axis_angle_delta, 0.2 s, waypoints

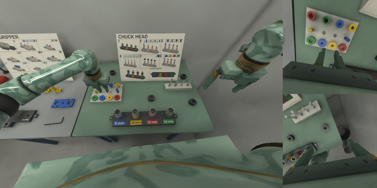R 322 -377 216, 0 -1 -100, -28 -96 1, 110. L 463 170 94, 0 0 -100, -7 -100 0, 29. Base. Camera 122 -9 542, 54 -7 -84, -12 -99 0

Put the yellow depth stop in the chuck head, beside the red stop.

right position: 0.0 0.0 0.0; rotation: -0.66 0.75 0.01 0.1
left position: 2.7 4.3 -1.1; rotation: 0.98 -0.22 -0.02 0.5
base: 0.0 0.0 0.0
